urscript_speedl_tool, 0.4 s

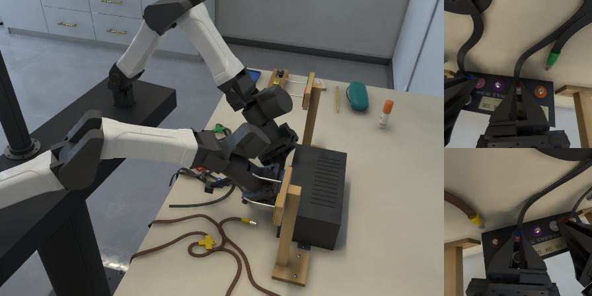R 130 729 695, 75 67 3, 27 -34 90, 10. L 157 727 790, 58 75 -33, 26 22 94, 10. Camera 761, 1 63 78, 100 -2 0

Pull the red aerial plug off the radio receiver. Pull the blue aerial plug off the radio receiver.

speedl(in_tool([0.136, -0.027, -0.100, 0.25, 0.64, -0.25]), a=5) # right
rq_move(255) # right
speedl(in_tool([0.108, 0.012, -0.100, -0.04, 0.56, 0.03]), a=5) # left
rq_move(255) # left
